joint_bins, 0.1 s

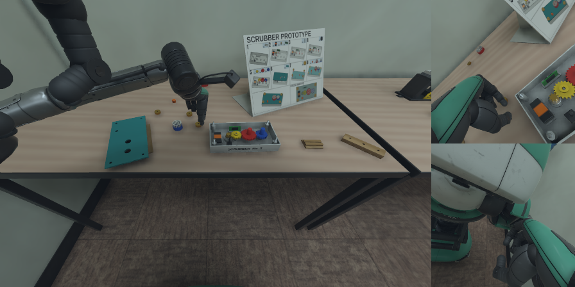R joints 139 7 -76 83 152 -94 -64, 318 106 315, -1 0 -100, -91 41 1, 10, tips 18 29 106, 17 65 108, 6 43 74, -10 40 66, -22 39 60. L joints 110 32 -84 97 58 -77 62, 639 44 79, -1 0 -100, -100 9 1, 4, tips 15 -33 124, 16 -61 126, 6 -44 74, -10 -40 66, -22 -39 59. Torso joints 91. Base. Head 0 26. Camera 245 1 370, 69 0 -72, 0 -100 0

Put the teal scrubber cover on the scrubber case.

128 128 128 128 128 128 128 26 128 128 128 128 128 128 128 128 128 128 128 128 128 128 128 125 148 132 133 146 142 87 10 128 128 128 128 128 128 128 128 128 128 128 128 128 128 128 128 128 128 128 128 128
